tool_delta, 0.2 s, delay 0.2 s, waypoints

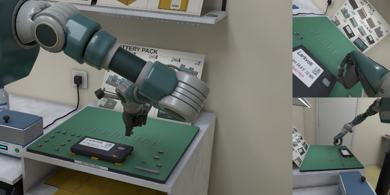R -29 611 1297, -1 100 0, 15 0 99, 3, tips 18 34 106, 18 58 108, 6 45 63, -10 42 56, -22 41 51. Base. Camera 677, 2 34 94, 100 -4 0

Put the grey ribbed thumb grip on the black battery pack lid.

R513452510500500517497t500507497i501494497m500499501r500499501l500500500 B500500500
